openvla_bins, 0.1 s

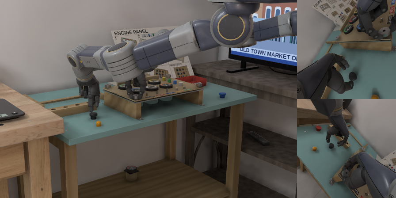R -47 -13 1545, -1 96 27, -82 -16 55, 15, tips 9 31 123, 23 59 125, 5 63 125, -10 41 59, -22 40 53. L -205 26 1548, -1 96 28, -7 28 -96, 42, tips 15 -18 124, 23 -75 125, 6 -75 125, -10 -40 66, -21 -40 59. Base. Camera 500, 1 -96 -27

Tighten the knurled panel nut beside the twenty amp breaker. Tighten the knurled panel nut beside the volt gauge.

128 128 128 128 160 137 0 128 128 128 128 128 128 128 128 128 128 129 127 128 129 127 128 128 128 128 128 128 111 128 128 128 128 128 128 128 128 128 128 128 128 128 128 128 128 128 128
